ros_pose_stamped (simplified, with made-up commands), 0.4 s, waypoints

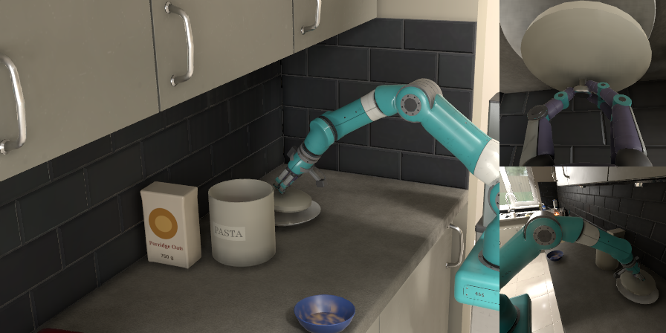R -11 -614 89, -7 -61 -79, 99 -12 0, 14, tips 0 -18 122, 10 10 123, -10 11 123. Camera 1725 308 846, -81 -48 -33, -49 87 -4
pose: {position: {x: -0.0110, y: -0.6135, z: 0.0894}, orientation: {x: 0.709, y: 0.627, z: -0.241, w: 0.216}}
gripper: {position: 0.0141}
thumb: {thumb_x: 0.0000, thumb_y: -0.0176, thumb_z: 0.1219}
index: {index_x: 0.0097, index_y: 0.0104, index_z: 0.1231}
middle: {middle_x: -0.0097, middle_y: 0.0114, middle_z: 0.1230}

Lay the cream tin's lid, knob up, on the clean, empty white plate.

pose: {position: {x: -0.0147, y: -0.6135, z: 0.0853}, orientation: {x: 0.709, y: 0.627, z: -0.242, w: 0.216}}
gripper: {position: 0.0000}
thumb: {thumb_x: 0.0000, thumb_y: -0.0008, thumb_z: 0.1150}
index: {index_x: 0.0097, index_y: -0.0031, index_z: 0.1175}
middle: {middle_x: -0.0097, middle_y: 0.0000, middle_z: 0.1187}
